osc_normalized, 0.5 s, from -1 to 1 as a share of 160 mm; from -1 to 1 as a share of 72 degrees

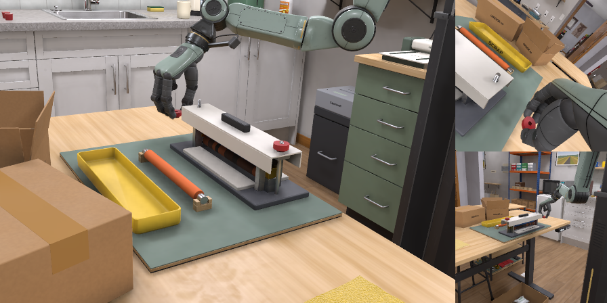R 610 -100 73, 0 1 -100, 89 46 0, 20, tips 19 37 148, 31 76 150, 8 75 149, -13 52 68. Base. Camera 714 1079 421, -19 -91 -36, -98 18 5

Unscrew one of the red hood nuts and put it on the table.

[0.037, -0.091, -0.298, 0.001, -0.001, -0.055, 0.91, -0.002, -0.013, 0.004, 0.000, -0.002, -0.002, 0.000, -0.007, -0.003, 0.000, 0.000, 0.000, 0.000, 0.000, 0.000]
